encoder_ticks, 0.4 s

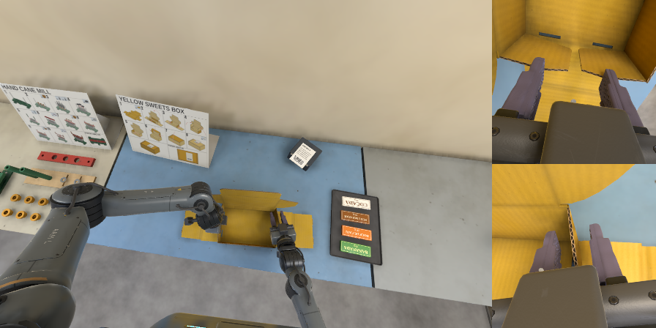R joints -34 2 -15 93 3 -3 -6, 331 -118 58, 81 20 -55, 24 -97 0, 35. L joints 45 34 -96 104 -65 -42 63, 276 129 93, 0 -1 -100, -100 -2 0, 63. Torso joints 717. Base. Camera 216 6 944, 36 4 -93, 10 -99 0
1666,2068,1878,3107,2086,2009,1978,35,2564,2434,961,3228,1311,1566,2765,63,717,0,0,2048

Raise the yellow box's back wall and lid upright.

1622,2065,1871,3171,2101,1958,1967,36,2560,2433,957,3225,1318,1562,2761,63,717,0,0,2048
